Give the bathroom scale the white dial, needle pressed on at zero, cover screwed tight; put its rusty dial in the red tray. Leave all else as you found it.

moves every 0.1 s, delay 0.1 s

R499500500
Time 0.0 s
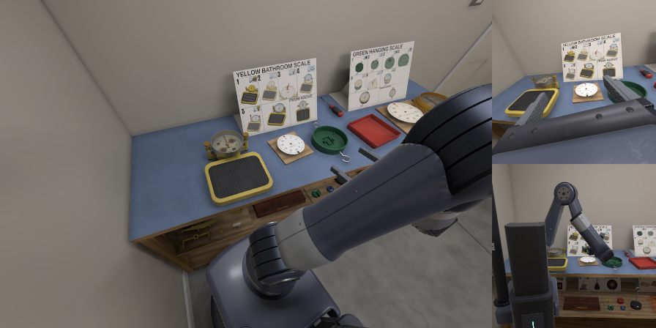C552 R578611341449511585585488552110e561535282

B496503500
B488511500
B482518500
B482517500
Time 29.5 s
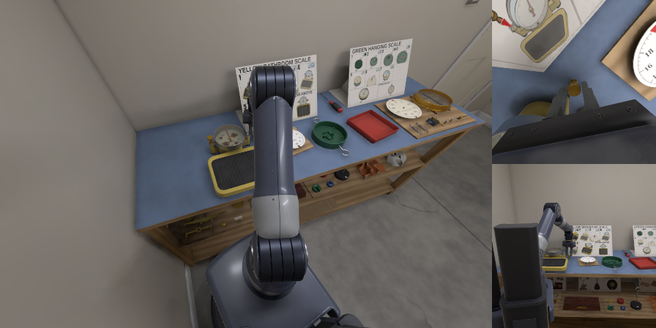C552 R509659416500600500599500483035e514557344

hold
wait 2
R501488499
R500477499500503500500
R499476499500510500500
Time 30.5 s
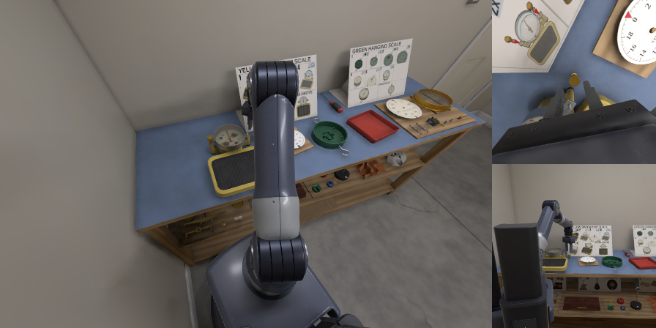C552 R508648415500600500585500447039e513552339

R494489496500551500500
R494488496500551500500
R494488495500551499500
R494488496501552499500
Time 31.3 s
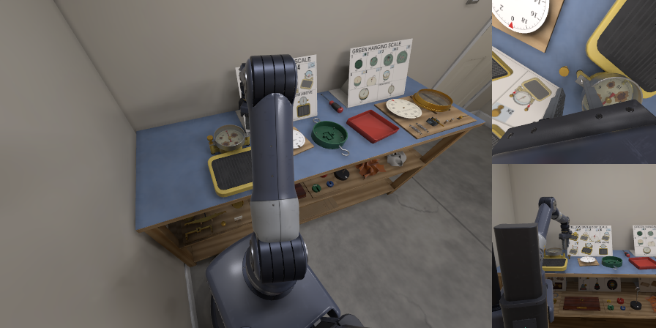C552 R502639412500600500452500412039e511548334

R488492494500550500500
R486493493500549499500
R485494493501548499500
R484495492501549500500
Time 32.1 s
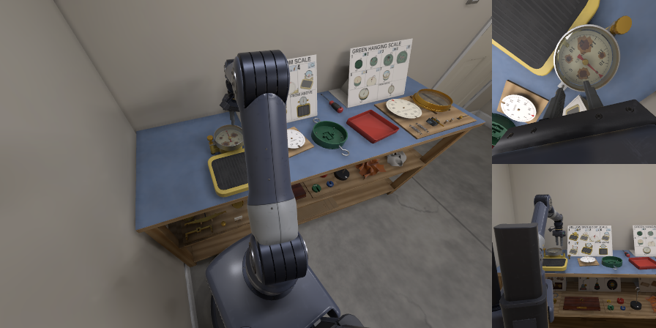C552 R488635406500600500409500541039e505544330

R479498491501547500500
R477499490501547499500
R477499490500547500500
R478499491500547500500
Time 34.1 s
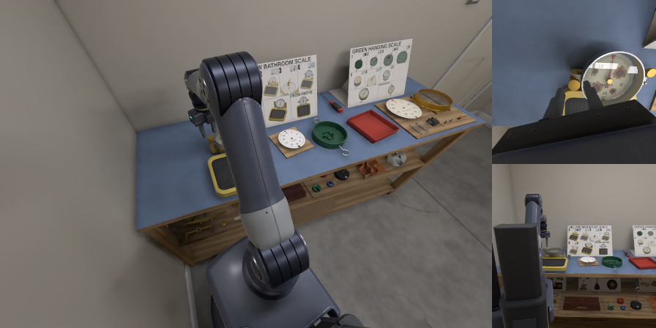C552 R460639394500600500578500562039e493545326

R501510499
R501505499
hold
hold
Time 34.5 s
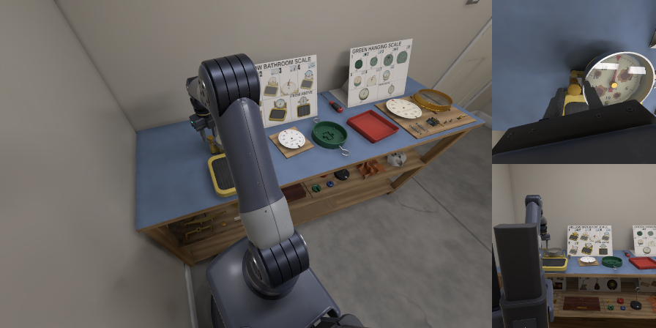C552 R460643394500600500578500562039e492546327

R501499499500499500480
hold
hold
hold
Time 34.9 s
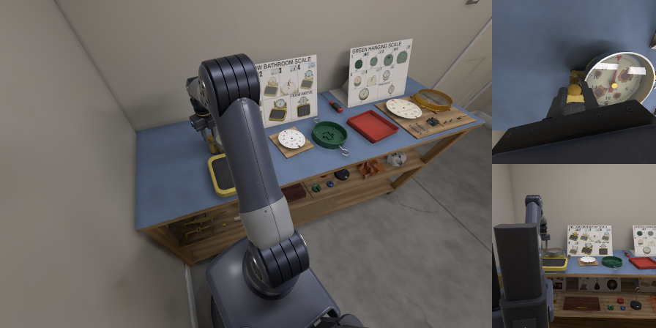C552 R460643394500600500578500563027e492546327

hold
hold
R500499499500478500500
R500499499500454501490
R500499499499444501500
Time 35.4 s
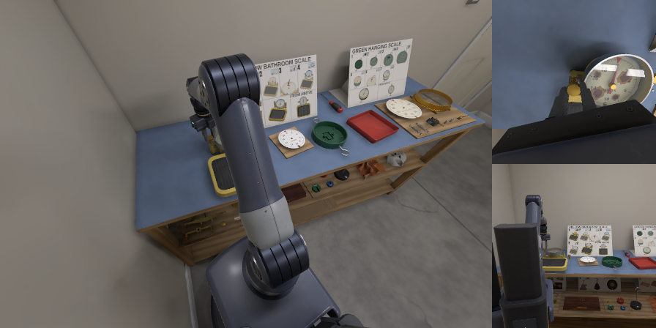C552 R460643394500600500562500578025e492546327

R499499499499444501500
R499499499499445500500
R499499499498445500500
R499499498498444501500
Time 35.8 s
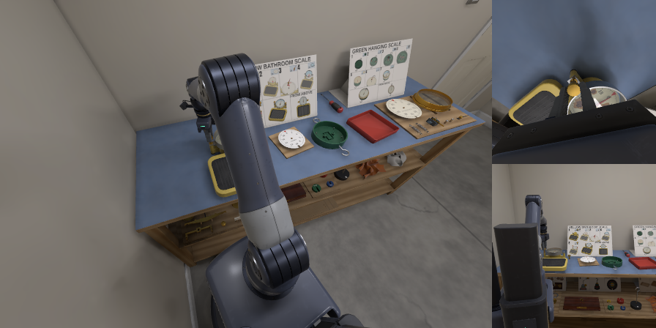C552 R460643394501600501483499599025e492546327

R500499498498445501500
R500499498498445501500
R500499498499445500500
R500499498499445500500
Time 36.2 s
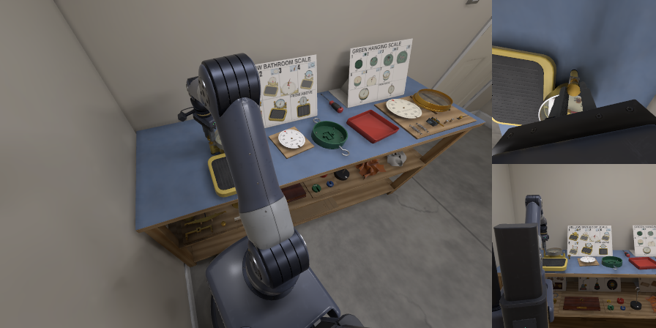C552 R460643394500600501416500554025e492545326

R500499498498444500500
R500499498498445500500
R500499498499445500500
R500499498499444500500
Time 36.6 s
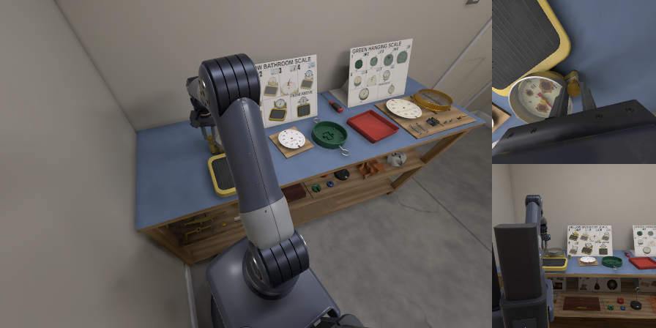C552 R460643394500600500403500475024e492546327

R500499498499444500500
R500499498499445500500
R501499498498445500500
R501499498498444500500
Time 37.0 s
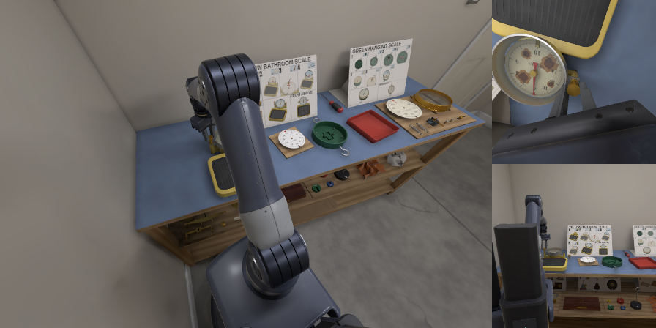C552 R459643394500600501445501417024e492545326

R501499498498444501500
R501499498498445501500
R501499498499446500500
R501499499499445500500
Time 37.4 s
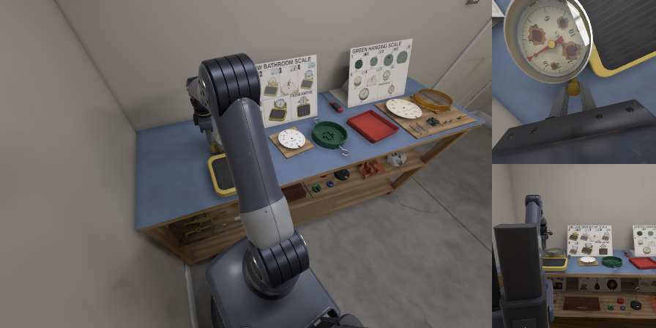C552 R459643394500600501525501403024e492545326

R501499499499445500500
R501499499499445500500
R501499499499446499500
R500499499499446499500
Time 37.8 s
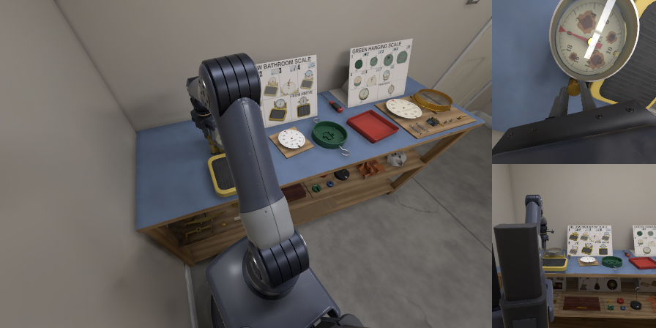C552 R460643394499600501589501454024e493545326

R500499499499448500515
R500499499499467500509
hold
R501499499500498500500
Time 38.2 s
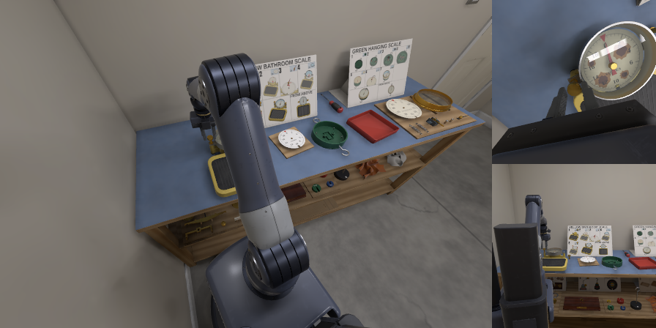C552 R459643394500600500598500521033e492546327

R501499499500503500500
R501499500500524500500
R501500500501545499500
R501500499501554499500
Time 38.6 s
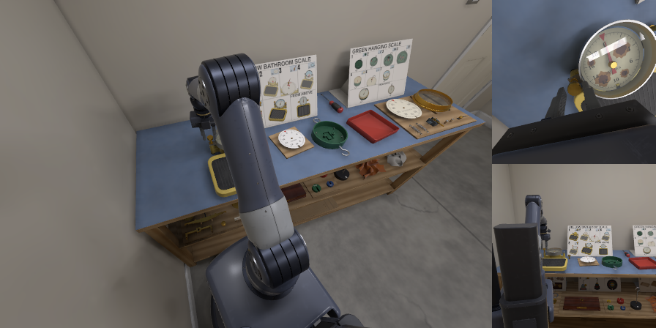C552 R459643394500600500600500497033e492546327

R501499499501554500500
R501499499501554500500
R501499499501555500500
R500499500501555500500
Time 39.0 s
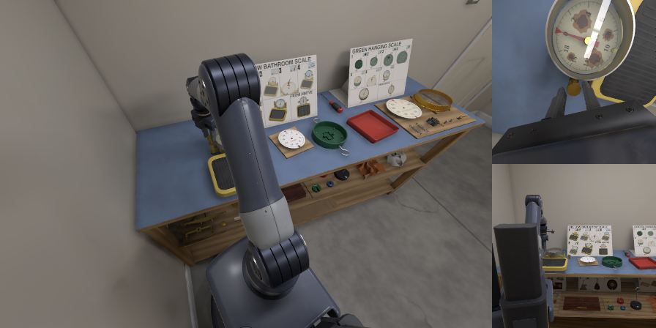C552 R460643394500600500565500424033e492545326

R501499500501555500500
R501500499500555500500
R501499499500555500500
R500499500501556499500
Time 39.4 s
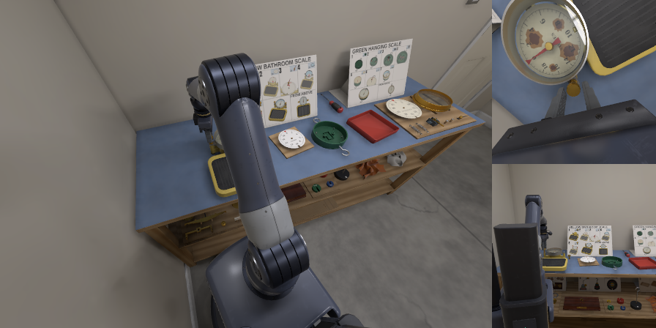C552 R460643394500600500499500400033e492545327

R500499499501555499500
R501500499501555500500
R501500499501555500500
R501499500501555500500
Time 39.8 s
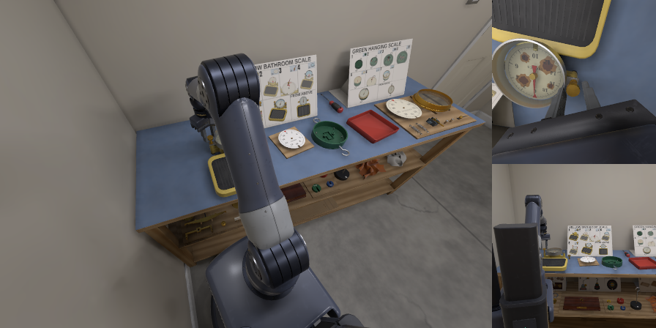C552 R459643394500600500425500434033e492545327

R501499500501555500500
R501499499501555500500
R501499499500556500500
R500499499501555500500
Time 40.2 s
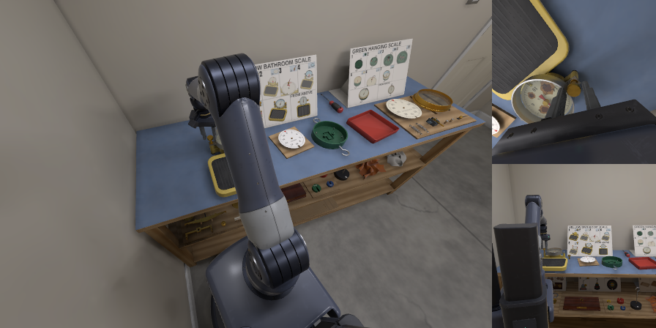C552 R460643394500600500401500512033e492545327

R501500499501554500500
R501499499501555500500
R501499500501551500500
R500499500500532500500
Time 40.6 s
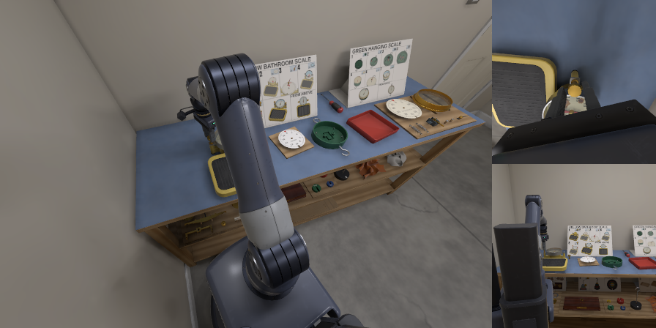C552 R460643394500600500450500587033e492545327

R500500499500512500500
hold
R501499499500500500487
hold
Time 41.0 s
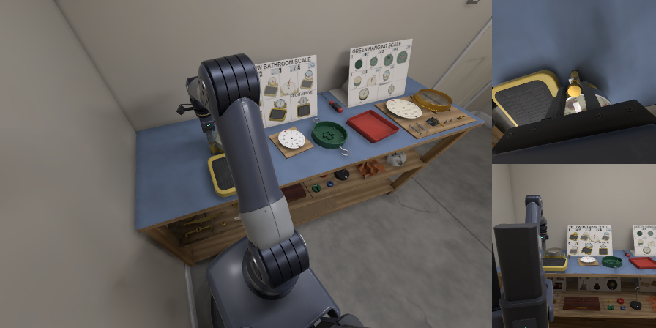C552 R459643394500600500468500595033e492546327

hold
hold
R501499499500496500500
R501499499500476500493
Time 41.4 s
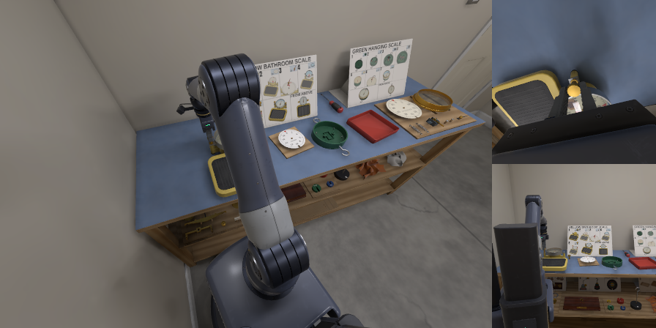C552 R459643394500600500469500595025e492546327

R501499499500456500500
R501499499499446501500
R501499499499445501504
R501499499499445500500
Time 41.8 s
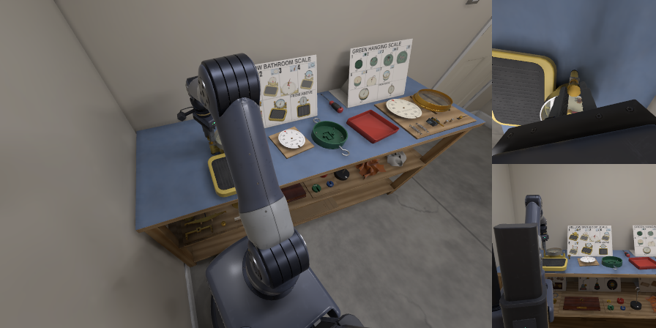C552 R459643394500600500423500564025e492545327

R501499499499444500500
R500499499499443500500
R500499499499444500500
R500499499499445500500
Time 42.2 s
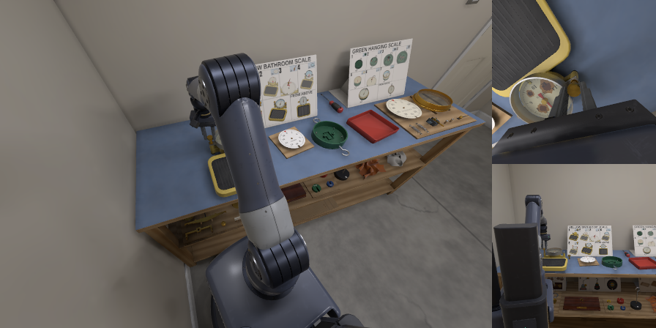C552 R460643394500600500403500475025e492545326

R500499499499445500500
R500499499499444501500
R500499499499445501500
R500499499499445501500
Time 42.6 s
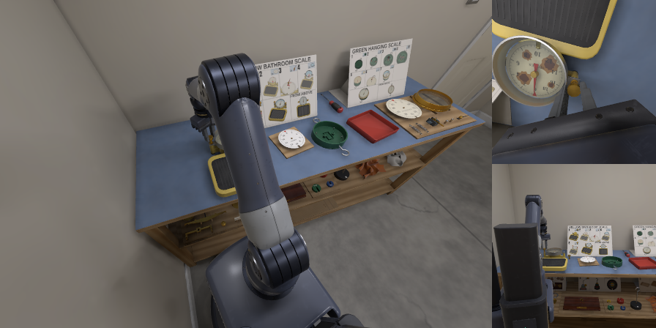C552 R460643394500600500453500412025e492545326

R499499499499444500500
R499499499498444500500
R499499498498444501500
R499499498498445501500
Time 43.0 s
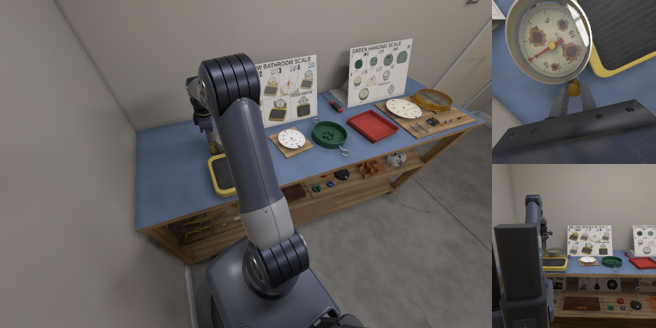C552 R460643394501600500534500406025e492545327

R500499498499444501500
R500499498499445500500
R500499498499445500500
R500499498498444500500
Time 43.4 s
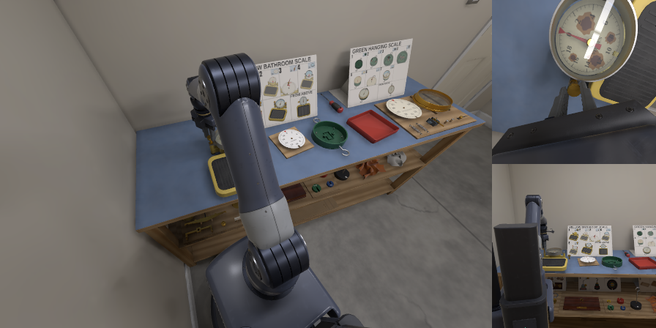C552 R460643394500600501588500453025e492545326

R500499498498449500515
R500499498499467500508
hold
R501499499500498500500
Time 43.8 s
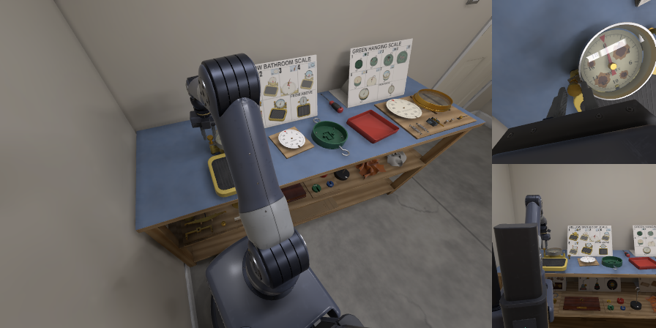C552 R459643394500600500598500521039e492545327

hold
hold
hold
hold
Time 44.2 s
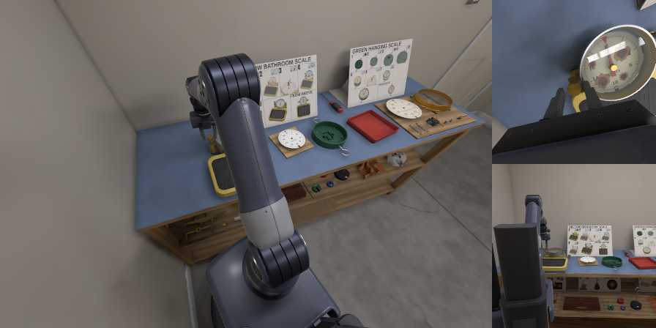C552 R460643394500600500598500522033e492545327

hold
hold
R500500499500523500500
R500500499501547500500
R501499499501555500500
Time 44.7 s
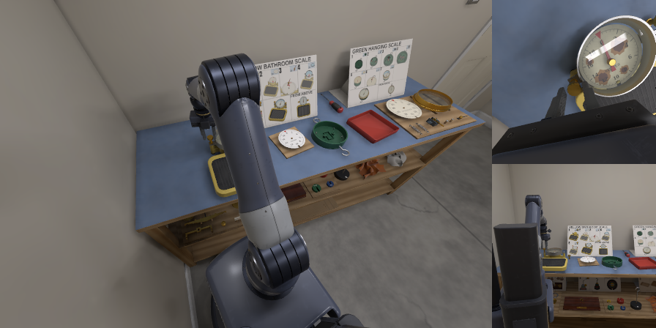C552 R459643394500600500599500488033e492546327

R501499499501555500500
R501499500501555500500
R501499500501556500500
R501499499500556500500
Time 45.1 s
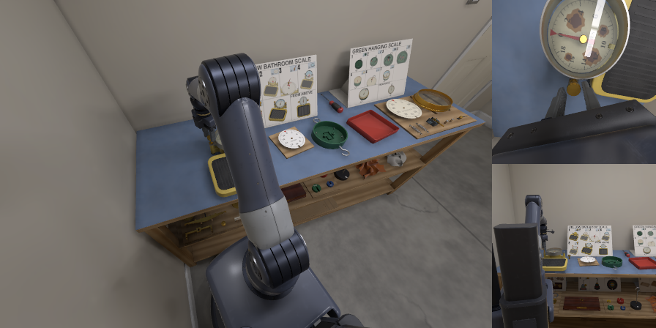C552 R460643394500600500565500424033e492545326

R500499499500555500500
R500499500501556499500
R501499499501555499500
R501500499501556500500
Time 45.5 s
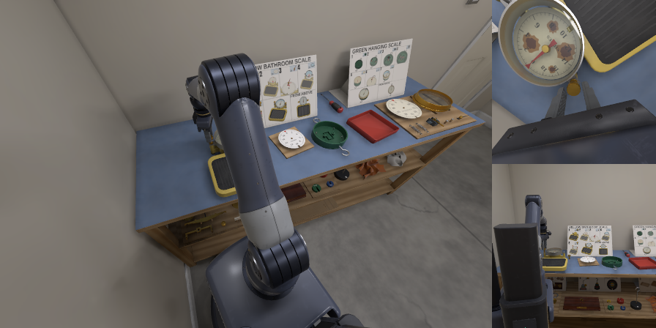C552 R459643394500600500477500403033e492545326

R501500499501555500500
R501499499500555500500
R501499499500555500500
R501499500501555500500
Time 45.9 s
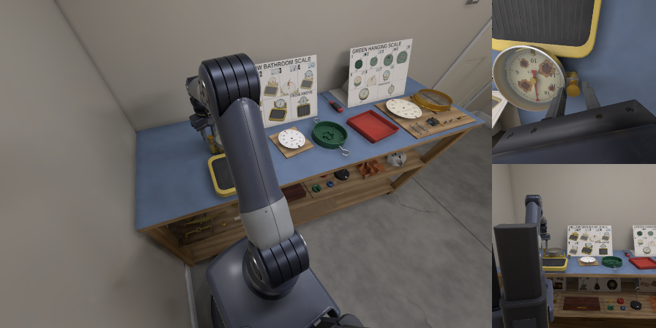C552 R460643394500600500418500443033e492545327

R500499500501556500500
R500499499501555500500
R501500499501555500500
R501500499501556500500
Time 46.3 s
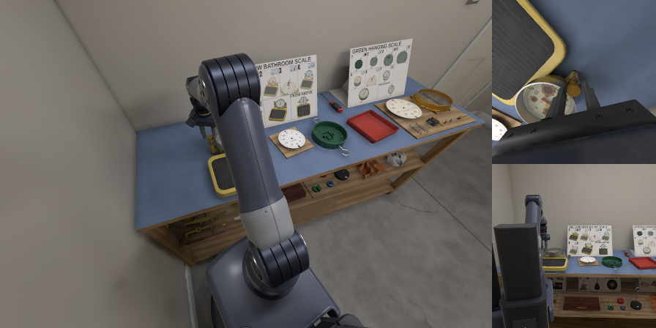C552 R459643394500600500403500522033e492545327

R501499500501556500500
R501499500500556500500
R501499499500551500500
R500499499500532500500
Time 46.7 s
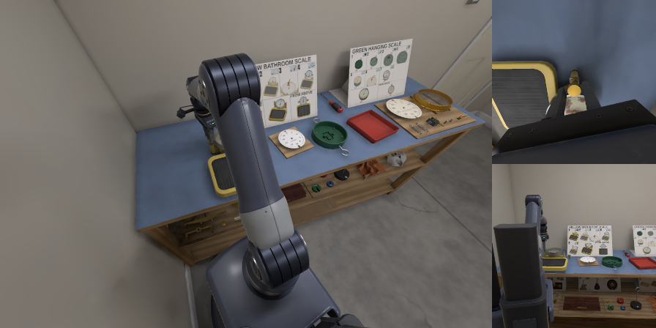C552 R460643394500600500459500591033e493545327

R500499499501511500500
hold
R501499499500500500487
hold
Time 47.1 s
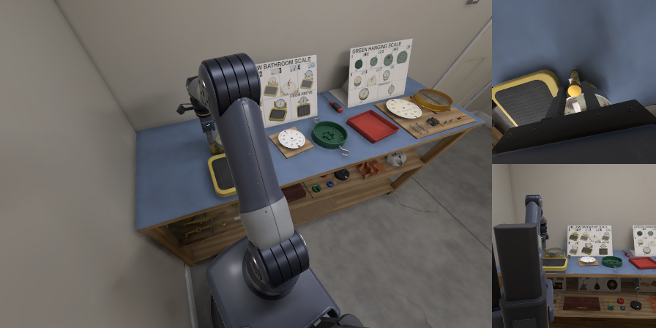C552 R459643394500600500468500595031e493545326

hold
hold
R501500499500496500500
R501500499500477500493
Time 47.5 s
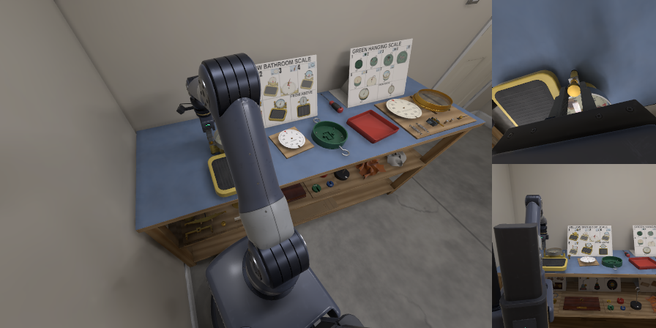C552 R459643394500600500466500594025e493545326

R501500499499456500504
R501499499499446500500
R501499499499445500500
R501499499499444500500
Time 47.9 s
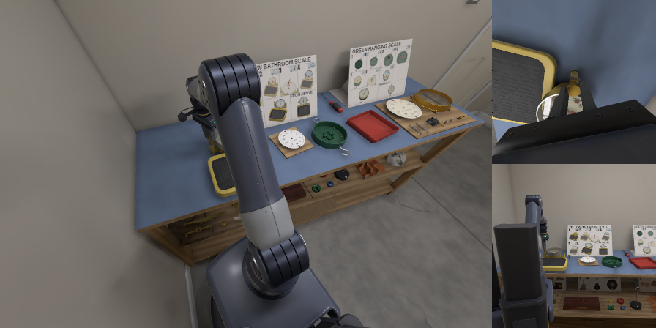C552 R459642394500600500417500556025e493545326

R501499499499445500500
R500499499499445500500
R500499499499444500500
R500499499499445500500
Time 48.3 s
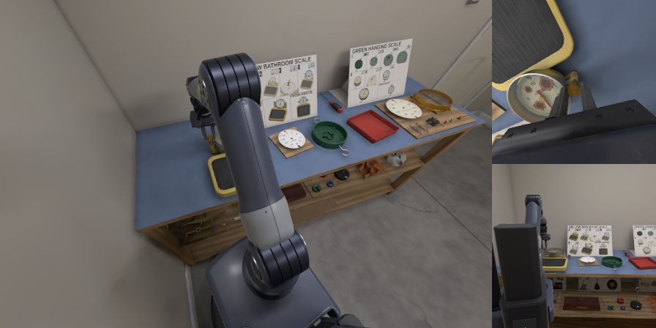C552 R460642394500600500403500476025e493545326

R500499499499444500500
R500499499499444500500
R500499499499444500500
R499499499499444501500
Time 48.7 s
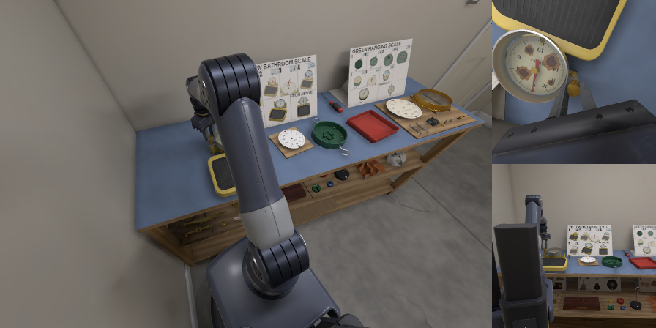C552 R460642394501600500453500412025e492545326

R499499499499445501500
R499499499499445501500
R499499498499445501500
R499499498498444500500
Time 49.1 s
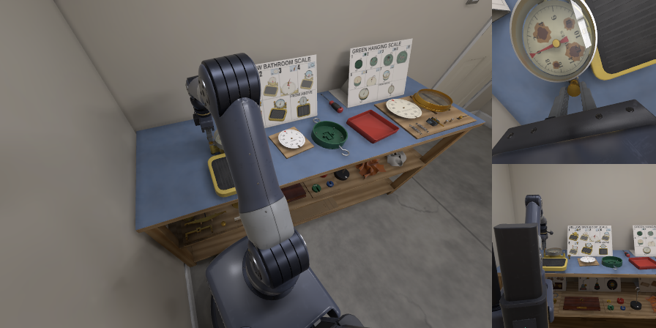C552 R460642394500600501534501406025e492545326

R499499498498444500500
R500499498498445501500
R500499498499444501500
R500499498499444500500
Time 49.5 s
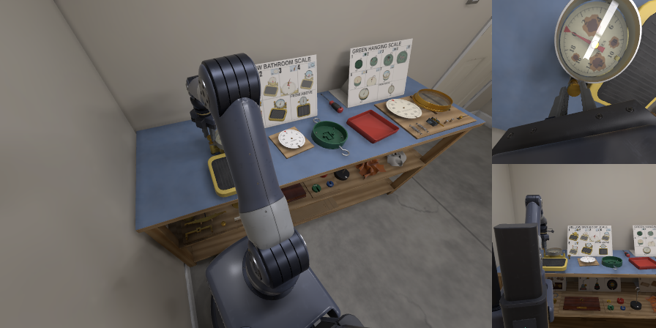C552 R460642394500600500593500463025e492545326

R500499498499449500514
R500499498499469500509
R500499498499489500500
hold
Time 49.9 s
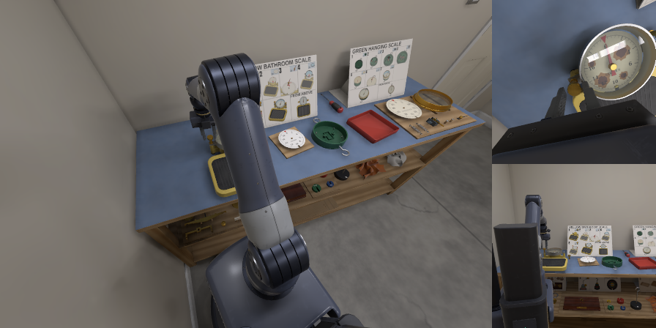C552 R459642394500600500598500521034e492545326

R501499499500504500500
R501499499501524500500
R501499499501544500500
R501500500501554500500
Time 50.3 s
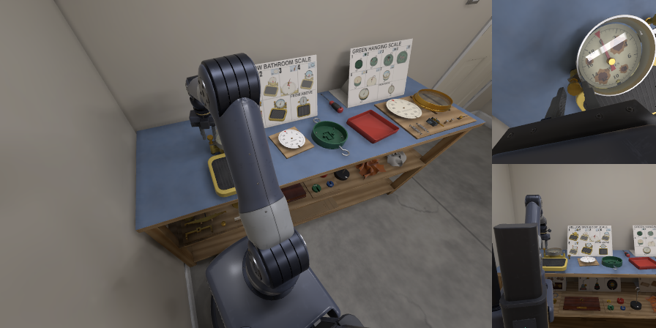C552 R459642394500600500600500498034e492545326

R501500500501555500500
R501499499501555500500
R501499499500555500500
R500499500500555500500
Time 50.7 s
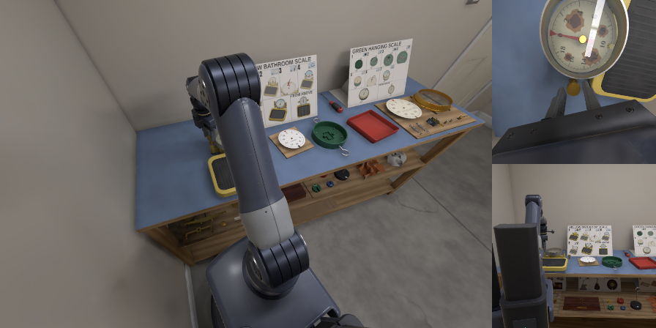C552 R460642394500600500557500418034e493545326

R500499500501555499500
R501499499501555499500
R501500499501555500500
R501500499501555500500
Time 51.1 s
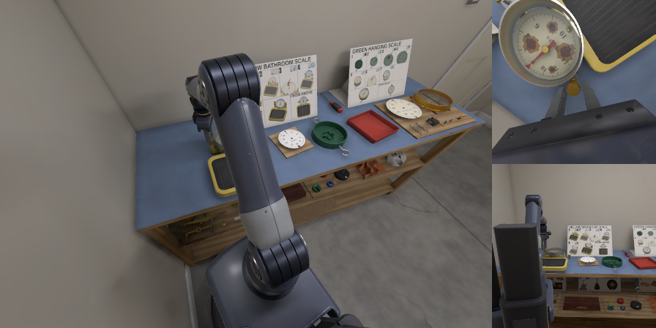C552 R460642394500600500488500401034e492545326

R501499499501556500500
R501499499501555500500
R501499500500555500500
R500499500500556500500
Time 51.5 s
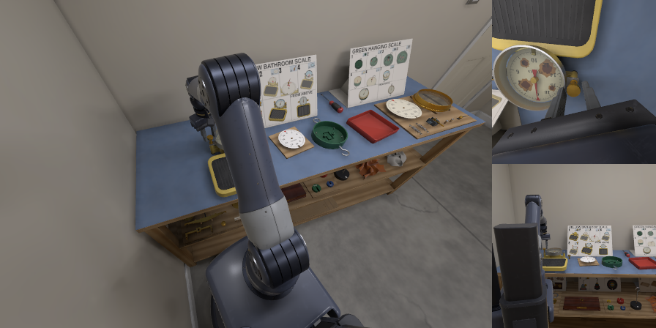C552 R460642394500600500418500443034e492545326

R500499499501555500500
R501499499501554500500
R501499499501555500500
R501500499501556500500
